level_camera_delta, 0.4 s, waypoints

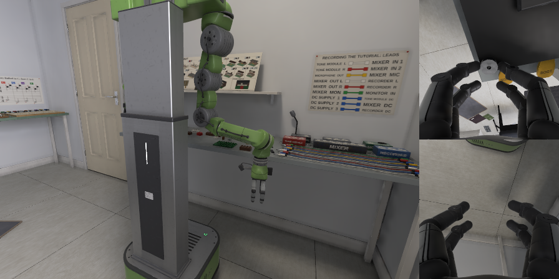R 223 447 781, 0 100 0, 23 0 97, 60, tips 18 -38 147, 18 38 147, -18 38 147, -18 -38 147. L -628 242 1525, -5 100 -5, 75 0 -66, 26, tips 19 20 147, 18 -21 146, -18 -21 146, -18 21 146. Base. Camera 1107, 1 24 97, 100 -2 0

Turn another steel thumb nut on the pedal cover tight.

R500500500500500500500t500500500i500500500m500500500r500500500 L500500500500500500479t500479491i500529487m500529486r500471486 B500500500
